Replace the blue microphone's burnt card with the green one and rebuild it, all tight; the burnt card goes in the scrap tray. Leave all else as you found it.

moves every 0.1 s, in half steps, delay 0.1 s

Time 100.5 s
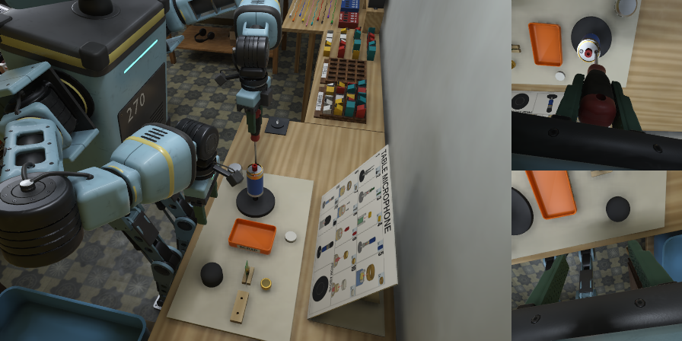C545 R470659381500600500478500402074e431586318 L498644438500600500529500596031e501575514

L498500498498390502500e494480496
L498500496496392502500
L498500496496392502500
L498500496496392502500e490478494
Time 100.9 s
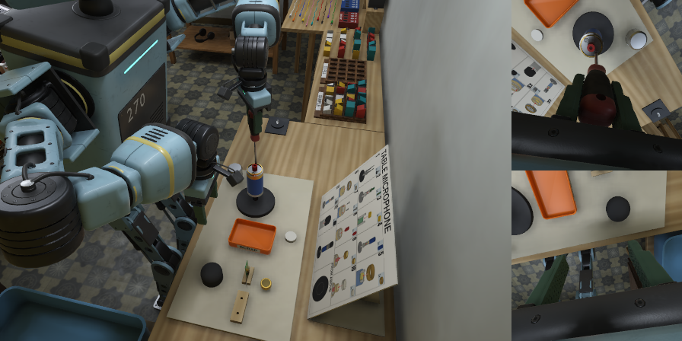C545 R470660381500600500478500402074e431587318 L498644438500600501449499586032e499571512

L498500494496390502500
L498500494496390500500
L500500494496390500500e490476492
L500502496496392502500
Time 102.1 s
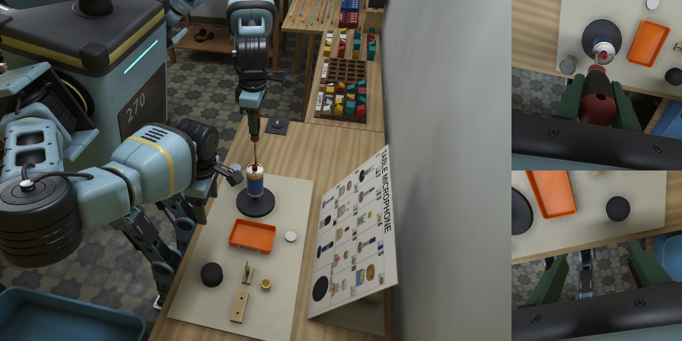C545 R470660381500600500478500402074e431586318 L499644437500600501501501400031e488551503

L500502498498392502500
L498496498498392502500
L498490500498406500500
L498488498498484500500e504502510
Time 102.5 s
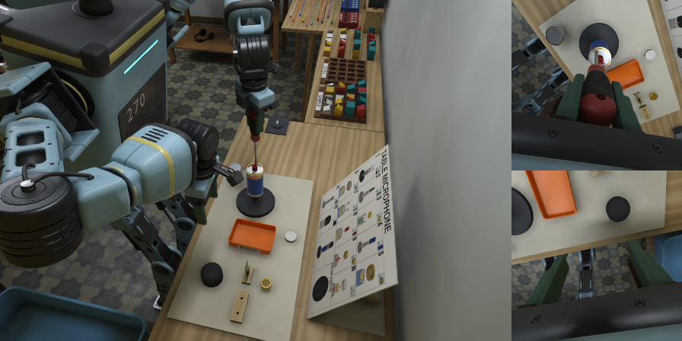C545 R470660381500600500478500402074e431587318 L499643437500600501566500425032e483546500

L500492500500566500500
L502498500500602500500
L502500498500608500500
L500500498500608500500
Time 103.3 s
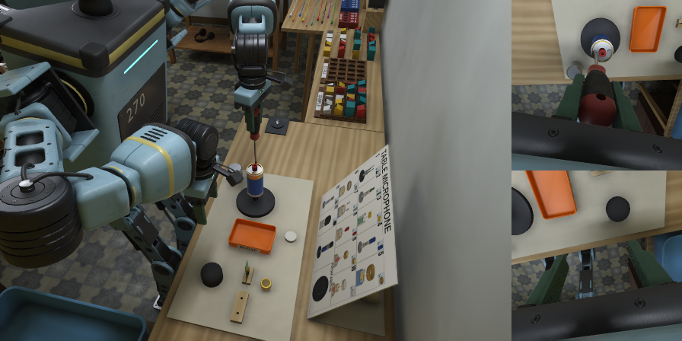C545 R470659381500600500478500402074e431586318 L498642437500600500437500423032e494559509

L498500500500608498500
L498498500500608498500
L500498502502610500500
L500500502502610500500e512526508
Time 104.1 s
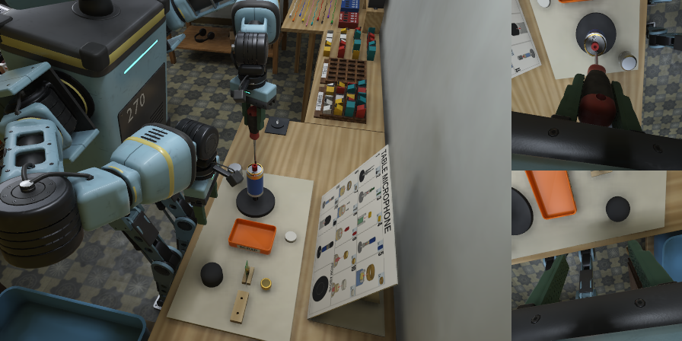C545 R470660381500600500478500402074e431586318 L498642437500600500422500563032e499569513

L500500502502608500500
L502502502502608500500
L502500502500610498500e506516504
L502500502502610498500
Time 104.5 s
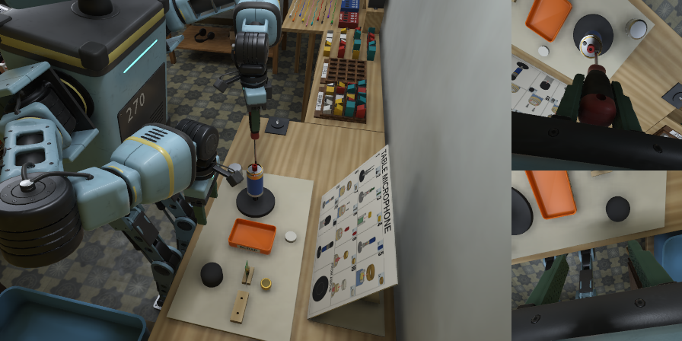C545 R470660381500600500478500402074e431586318 L498642437500600500494500600032e500574514

L502500500502610498500
L502506500502608500500
L502514500502602500500e506522502
L500510500500564500500e502508500
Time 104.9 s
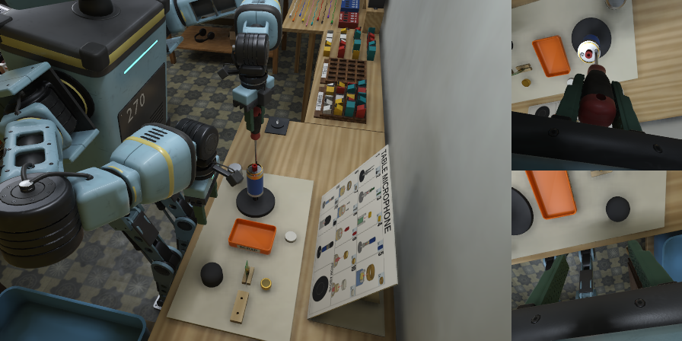C545 R470659381500600500478500402074e431586318 L498643438500600500569500572031e502579514

hold
L500500500
hold
L502500500500494500500
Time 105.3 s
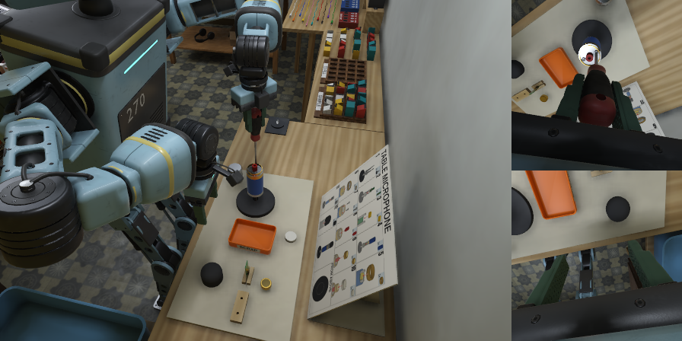C545 R470660381500600500478500402074e431586318 L498644438500600500581500558031e502580515

L500502500500454500500
L498504500498412500500
L496504500498394500500e496484498
L498504498498392500500
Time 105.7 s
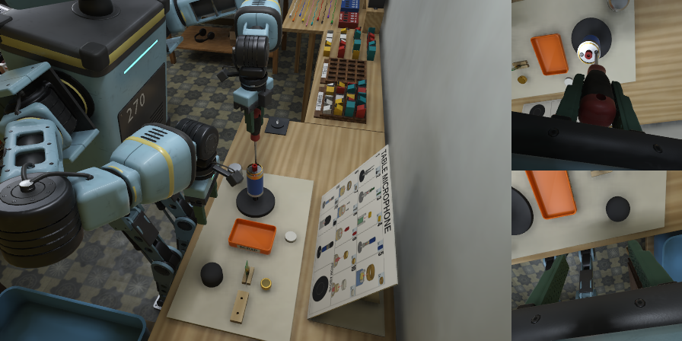C545 R470660381500600500478500402074e431587318 L498644438500600500539500592031e501578514

L498504496498392500500
L498504496498390502500e494482494
L498504496498390502500
L498506496496390500500
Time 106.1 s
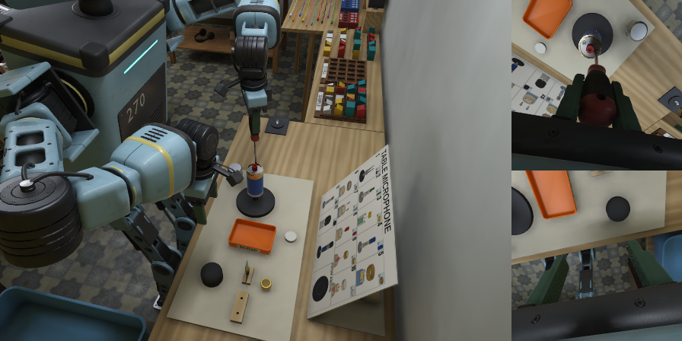C545 R470659381500600500478500402074e431586318 L498644438500600501468499595031e501575513

L498506496496390500500e494480496
L498506496496390500500
L500506496496392500500
L500506496496392502500e490478494
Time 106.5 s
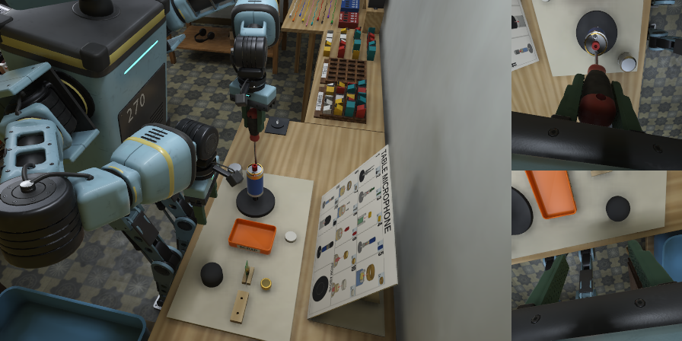C545 R470660381500600500478500402074e431587318 L498644437501600501408500540031e499570512

L500506496496390502500
L500506496496390500500
L500506496496392500500
L500506496496392500500e486472490
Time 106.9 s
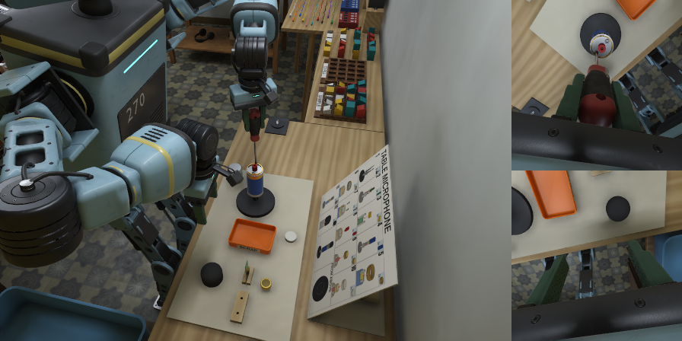C545 R470660381500600500478500402074e431586318 L498644437500600501414501450031e496564510

L500506496496390500500
L500506496496390500500
L500506496496392500500
L500506498496390500500e480470484
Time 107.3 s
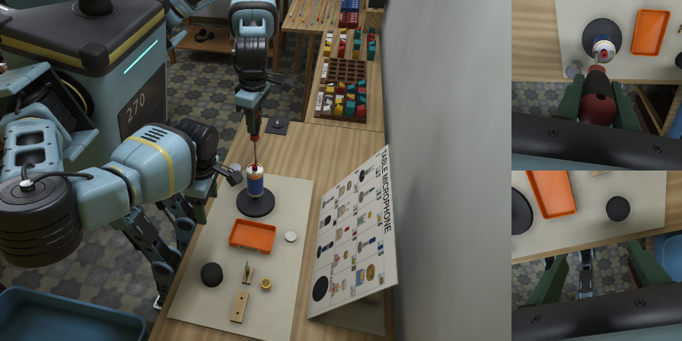C545 R470660381500600500478500402074e431587318 L498644437500600501469501405031e493559508

L500508498496390500500
L500506498498392500500
L500500498498392500500
L498494500498406500500e472464488
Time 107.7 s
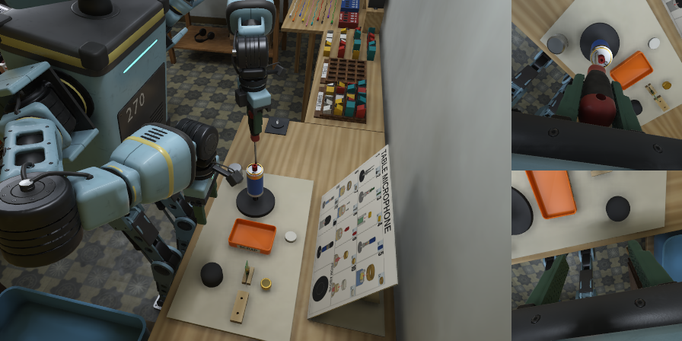C545 R470660381500600500478500402074e431586318 L499644437500600501559501419031e488550503

L498492500498482500500
L498492498498566500500
L502498498500602500500
L504500498500608500500
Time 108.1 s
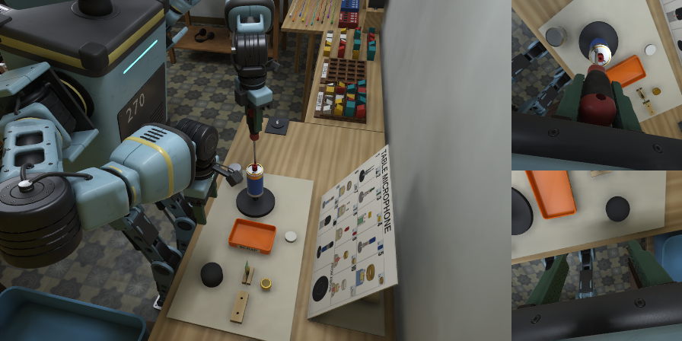C545 R470659381500600500478500402074e431586318 L498642437500600500544500410031e487550504

L500500500502608500500
L498500500502608498500e518526516
L498500500500610498500
L498500500500610500500
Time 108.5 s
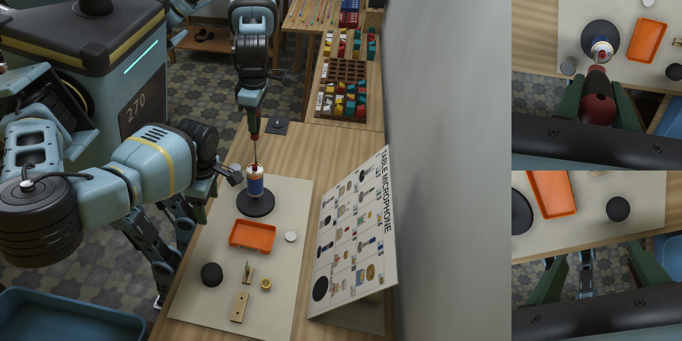C545 R470660381500600500478500402074e431586318 L498642437501600500464500407031e493557508

L500500500500608500500
L500500500500608500500e512524508
L498500500502610500500
L498500500502610498500
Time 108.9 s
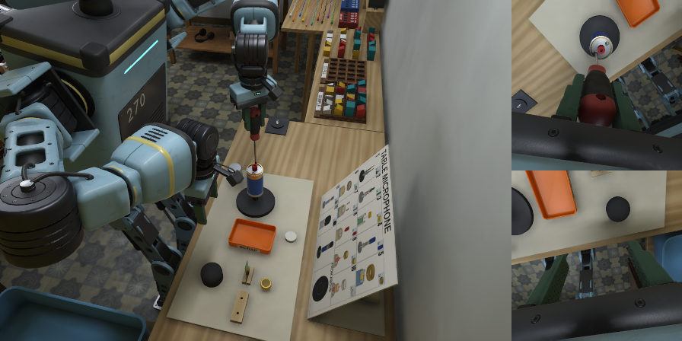C545 R470659381500600500478500402074e431586318 L498642437500600500407500464031e496564511

L500502502500608498500
L500500502500608500500e510522510
L500500502502610500500
L500500502502610500500
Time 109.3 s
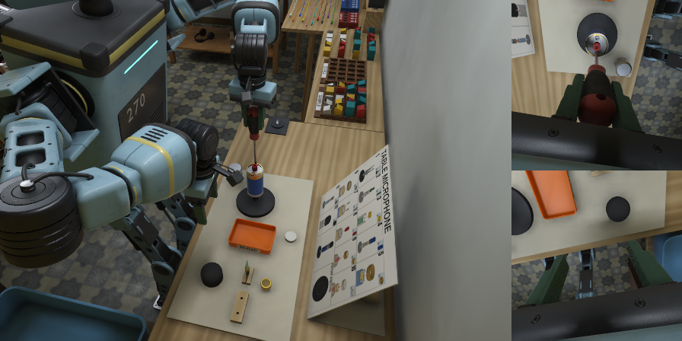C545 R470660381500600500478500402074e431587318 L498643437500600500416500554031e499571513

L500500502500608500500e506520506
L502500502500608500500
L502500502502610498500
L500502502502610498500
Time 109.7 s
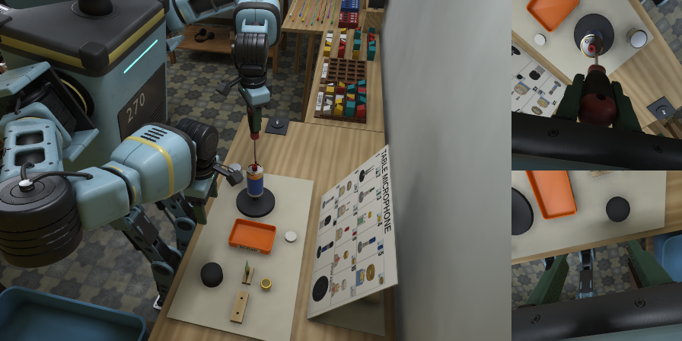C545 R470659381500600500478500402074e431586318 L498642437500600500473500596031e500574514

L500498500500610500500e504514504
L502500502502608500500
L504508500502608498500
L502514500500602500500
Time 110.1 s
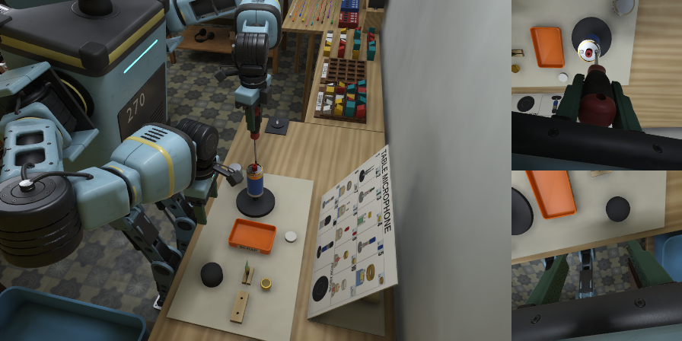C545 R470659381500600500478500402074e431586318 L498643438500600500553500585031e502578514

L502510500500564500500
hold
L500504500
L500504500500500498500
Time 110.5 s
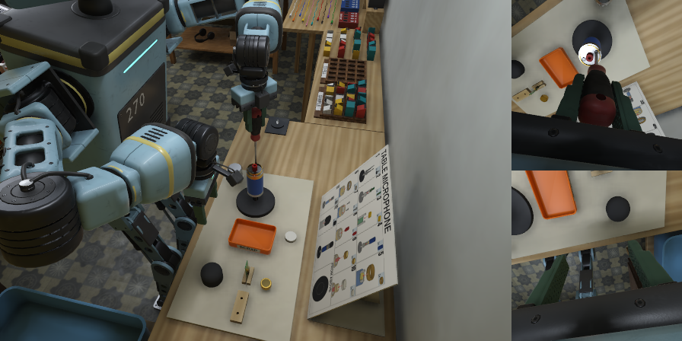C545 R470660381500600500478500402074e431586318 L498644438500600500582500558031e502582515

L500504500500492500500
L500504500500454500500e498488498
L498504500500412500500
L498504500498392500500
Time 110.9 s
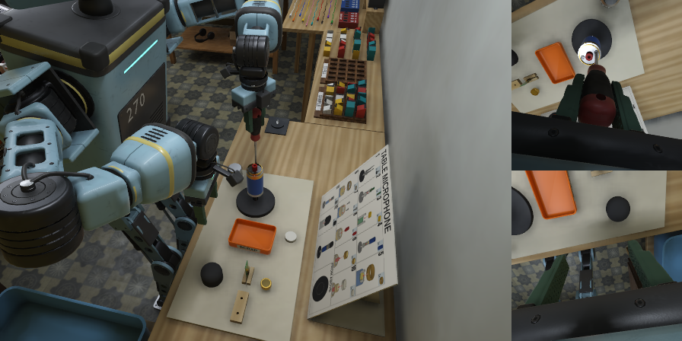C545 R470660381500600500478500402074e431587318 L498644438500600500558500581031e502580514

L498504500498388500500e496482498
L498504498498388502500
L498504496498388502500
L496504496498388502500e494482494
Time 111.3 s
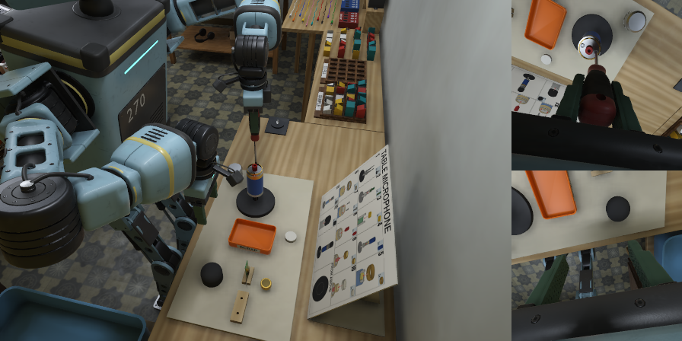C545 R470660381500600500478500402074e431587318 L498644438500600500489500599031e501577514

L496504496498388500500
L498506496498388500500
L500506496496388502500e492480496
L500506496496388502500
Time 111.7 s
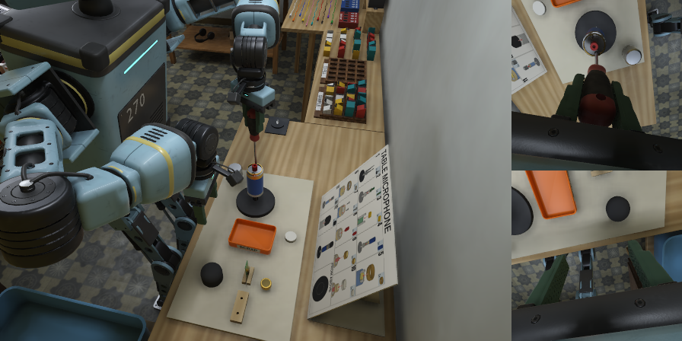C545 R470660381500600500478500402074e431587318 L498644437501600501419500559031e500573512

L498506496496388502500
L498506496496390500500e492478496
L498506496496390500500
L500506496496388502500
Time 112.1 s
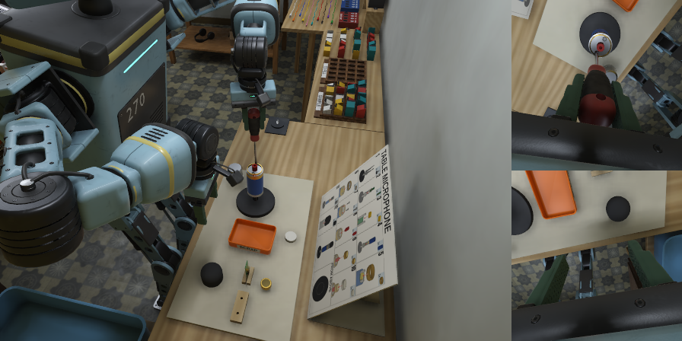C545 R470660381500600500478500402074e431586318 L498644437501600501402501480031e498568511

L500506496496388502500e488474496
L500506496496388502500
L500506496496388500500
L500506498496390500500
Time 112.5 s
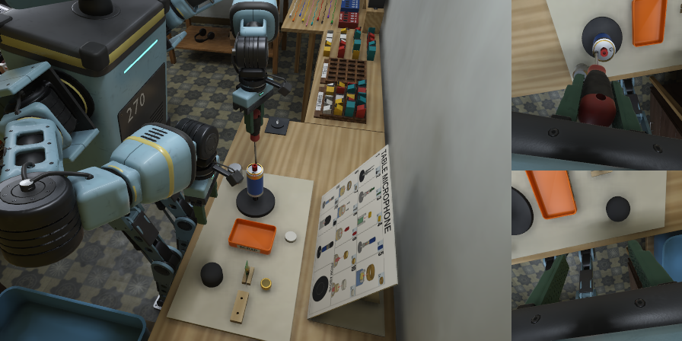C545 R470660381500600500478500402074e431586318 L498644437500600501459501409031e495561508

L500506498496390500500e484472490
L500506498496388500500
L500506498498388500500
L498500498498388500500e474464484
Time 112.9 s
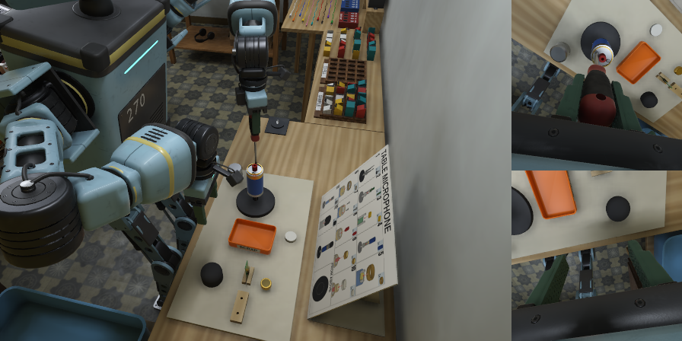C545 R470660381500600500478500402074e431587318 L499644437500600501540501408031e491554505

L498494500498404500500
L498492498498482500500
L500494498498564502500
L502498500500602500500
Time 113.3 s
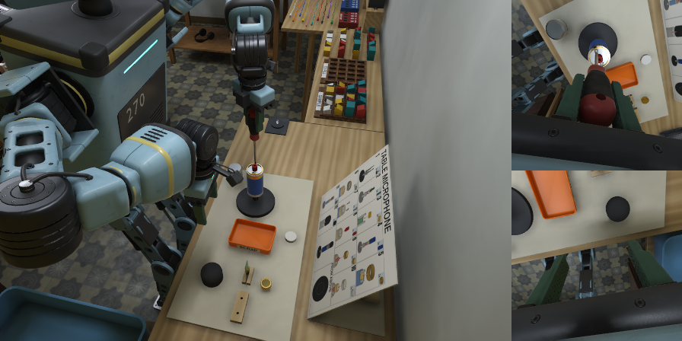C545 R470660381500600500478500402074e431586318 L498643437500600500562500421031e488551504

L502498500500608500500
L500500498500608500500
L500500498500608498500e516526512
L498500500500610498500
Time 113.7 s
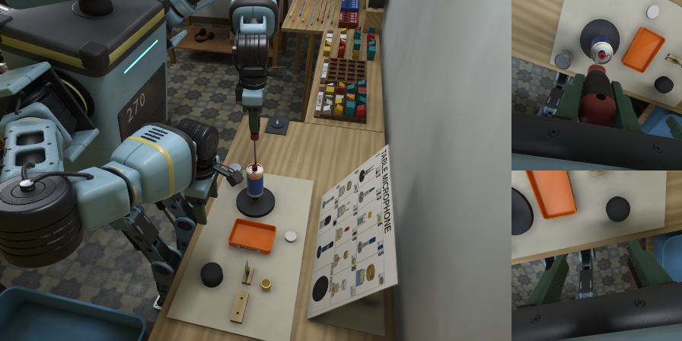C545 R470659381500600500478500402074e431586318 L498642437500600500484500401031e493558508

L498500500500610500500
L500500500500608500500
L500500500500608498500e510522506
L498500502502610498500
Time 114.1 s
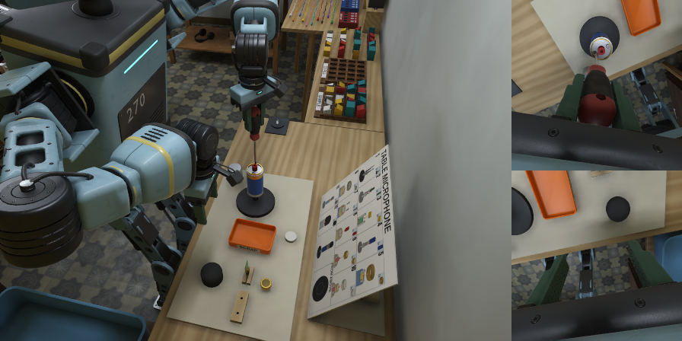C545 R470659381500600500478500402074e431586318 L498642437500600500411500454031e497565511

L498500502502610498500
L500502502500608500500
L500500502500608500500
L500500502502610500500e508520504
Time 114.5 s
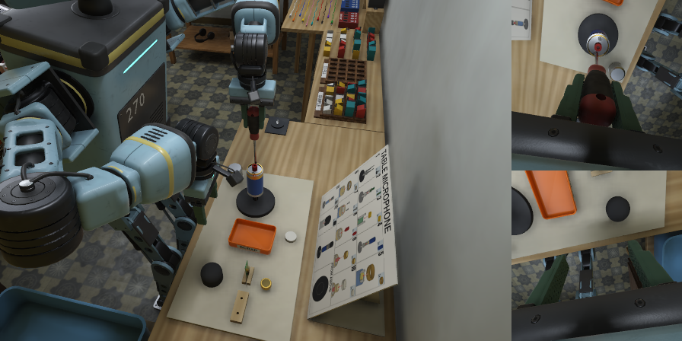C545 R470660381500600500478500402074e431586318 L498642437500600500407500535031e499571513

L500500502502610498500
L500500502502608498500
L500498500500608500500e504516504
L500500502502610500500
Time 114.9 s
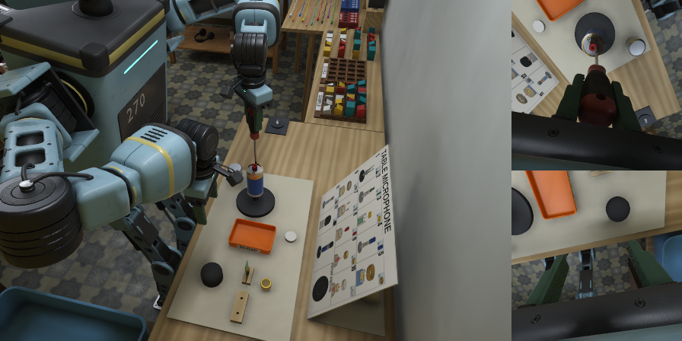C545 R470659381500600500478500402074e431586318 L498642437500600500463500593031e501575514

L502500502502610500500
L502502502502610500500
L502500500500608498500e504514502
L502508500500608498500
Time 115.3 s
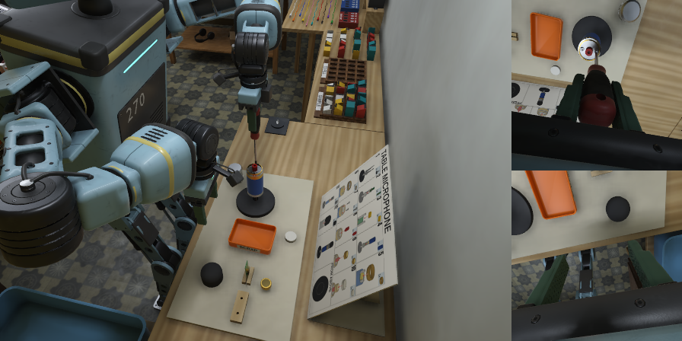C545 R470660381500600500478500402074e431586318 L498642438500600500545500590031e502580515

L502514500502602500500
L502510500502564500500
hold
hold
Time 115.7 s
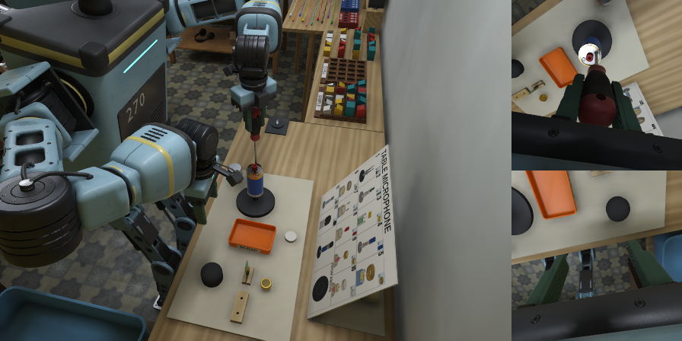C545 R470659381500600500478500402074e431586318 L498644437500600500582500558031e503583515

hold
L500504500498454500500e498490500
L498504500498408500500
L498504500498390500500
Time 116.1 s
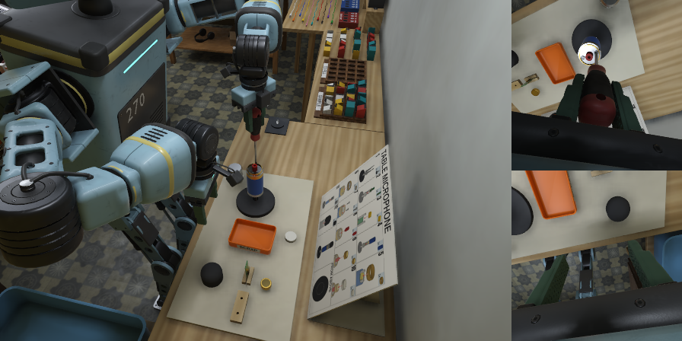C545 R470660381500600500478500402074e431586318 L498644438500600500558500581031e502581515

L498504498498388500500e496484498
L498504498498388500500
L498504498498388502500
L498504498498388502500e496482496
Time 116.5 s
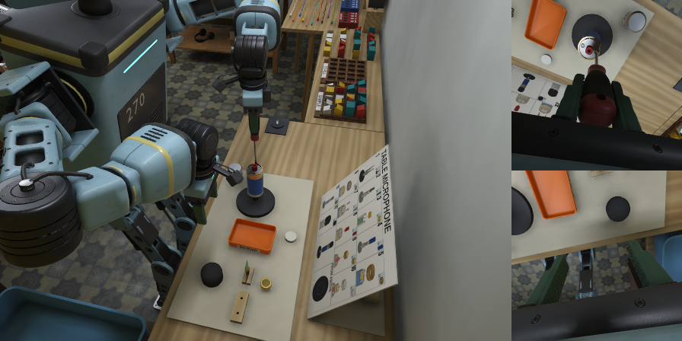C545 R470660381500600500478500402074e431586318 L498644438500600500489500599031e502578514

L498504498498388502500
L498504496498388500500
L498504496498388500500e492478494
L500504496498388502500
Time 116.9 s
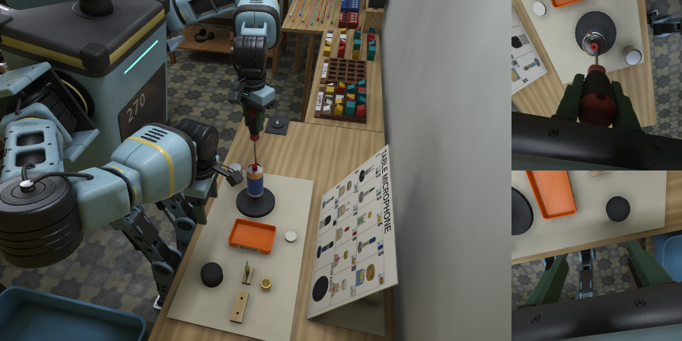C545 R470659381500600500478500402074e431586318 L498644437501600501413500550031e500573513

L500506496496388502500
L500506496496390500500e492478496
L500506496496390500500
L500506496496388500500
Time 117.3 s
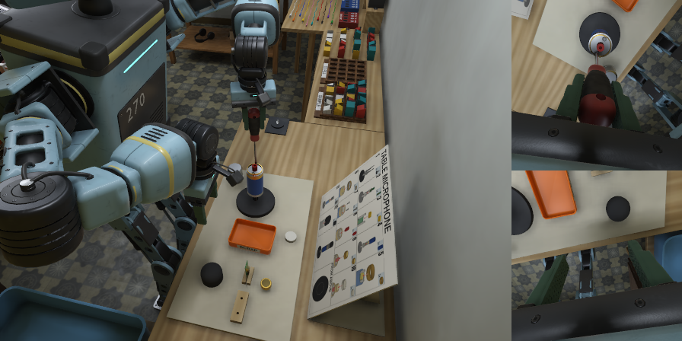C545 R470660381500600500478500402074e431586318 L498644437500600501405501469031e498568511

L500506496496388500500e490476494
L500506498496390502500
L502506498496390502500
L500506498498388500500e486472490
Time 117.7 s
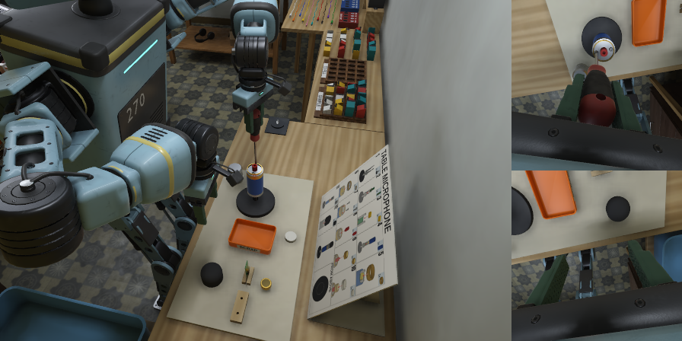C545 R470660381500600500478500402074e431586318 L498644437500600501459501409031e496563510

L500506498498388500500
L500506498498388500500
L500504500498390500500e480468488
L500498500498390500500
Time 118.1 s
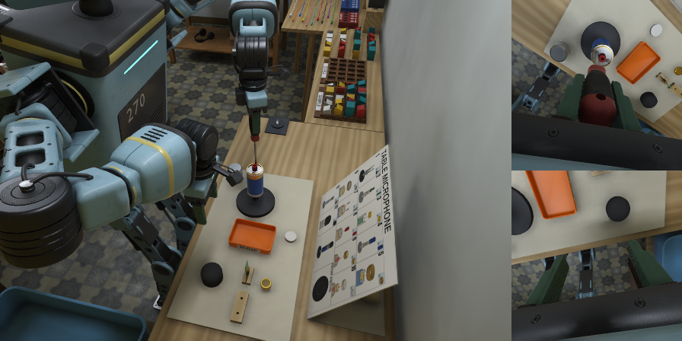C545 R470659381500600500478500402074e431587318 L499644437500600501531501405031e493558507

L498492500498404500500
L498490500498482500500
L500492498500566500500
L502500500500602500500
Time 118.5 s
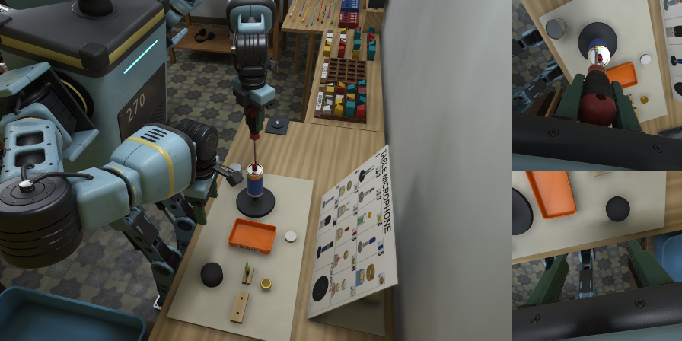C545 R470659381500600500478500402074e431586318 L498642437500600500553500415031e491555507

L502500498500608500500
L500500498500608498500e516526512
L498500498500610498500
L498500500500610500500
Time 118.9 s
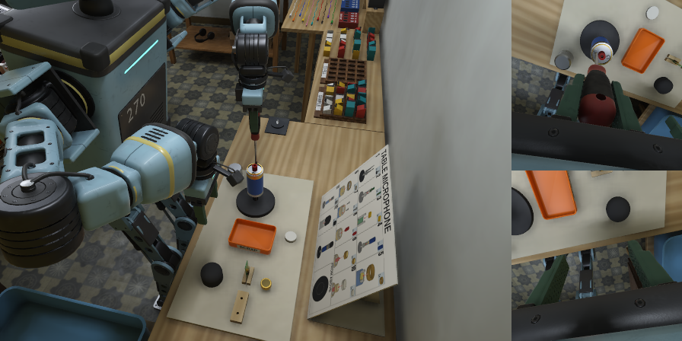C545 R470660381500600500478500402074e431587318 L498642437500600500474500404031e495561510

L500498500500608500500
L500500500500608498500e510522506
L498500500502610498500
L498500502502610500500
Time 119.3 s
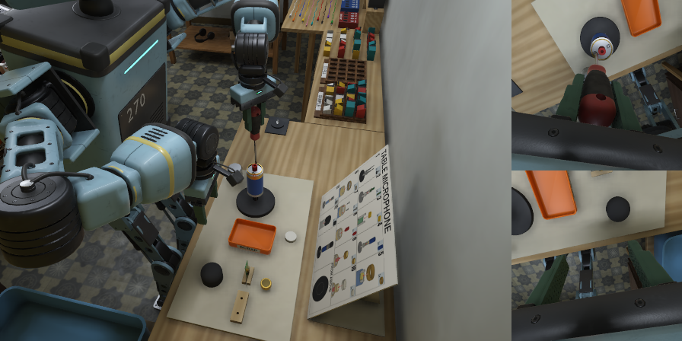C545 R470659381500600500478500402074e431586318 L498642437500600500411500455031e498567512

L500502502500608500500
L500500502500608500500e508520506
L498500502502610498500
L498500500500610498500
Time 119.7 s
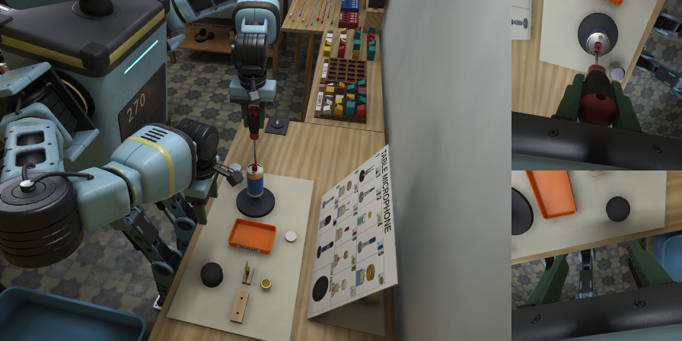C545 R470660381500600500478500402074e431586318 L498642437500600500403500526031e499571513

L500500502502608500500
L502500502502608500500e504516504
L502500502500610500500
L500500502500610500500
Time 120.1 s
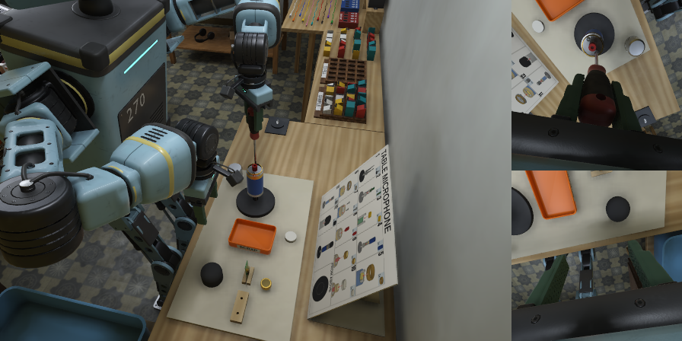C545 R470659381500600500478500402074e430586318 L498642437500600500464500593031e501577514

L500502502502608498500
R500500500 L502500500502610498500e504512500
L502500500502610500500
L502506500502608500500
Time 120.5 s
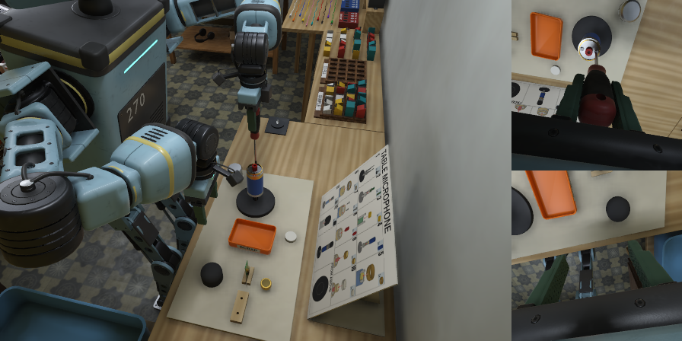C545 R470660381500600500478500402074e431586318 L498642438500600500535500594031e502580515

L502512500500602498500
L502512500500564500500
L502504500500522500500
L500504500
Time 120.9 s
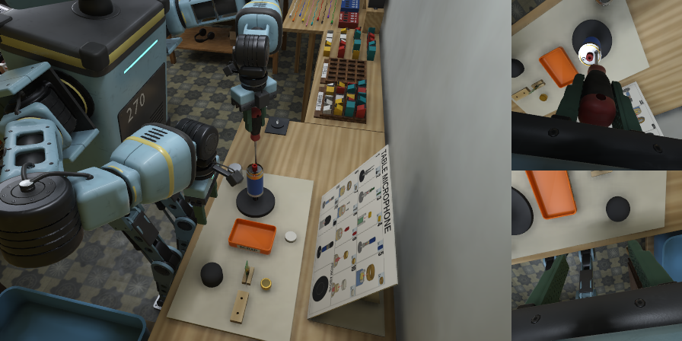C545 R470659381500600500478500402074e431586318 L498644437500600500582500558031e503584515

hold
L500504500500490500500
L500504500500452500500e498488500
L498504500500412500500
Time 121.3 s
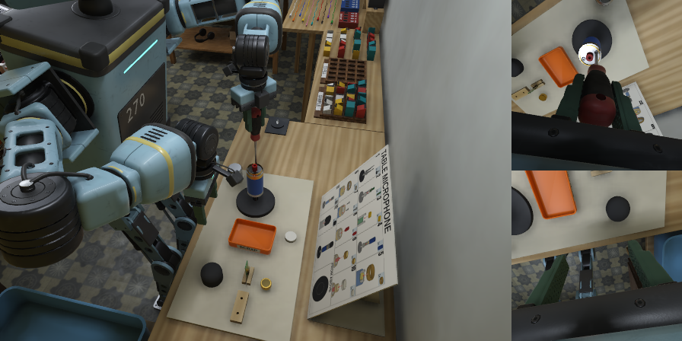C545 R470660381500600500478500402074e431586318 L498644438500600500572500569031e503583515

L498504500500392500500
L498504498498388500500e496484498
L498504498498388502500
L498504498498388502500
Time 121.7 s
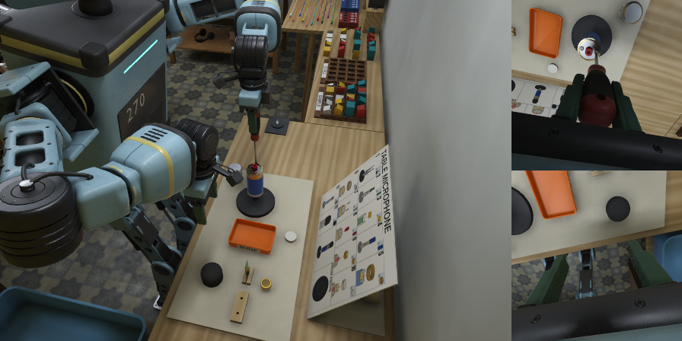C545 R470660381500600500478500402074e431586318 L498644437500600500499500600031e502580514

L498504498498388502500e496482498
L498504498498388500500
L498504496498390500500
L498504496498390502500e494482496
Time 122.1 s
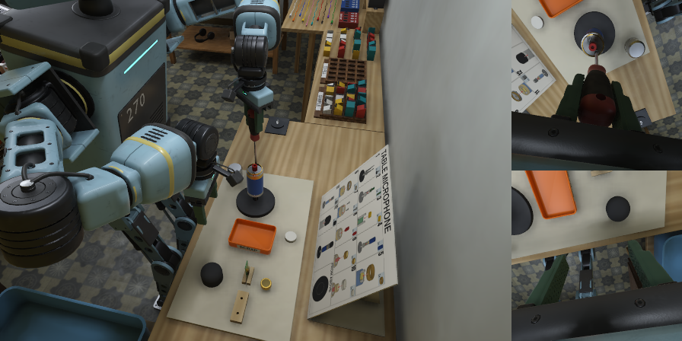C545 R470660381500600500478500402074e431586318 L498644437501600501426500567031e501576513

L500504496496388502500
L500504496496388500500
L500504496498388500500
L500504496496388500500e492478496
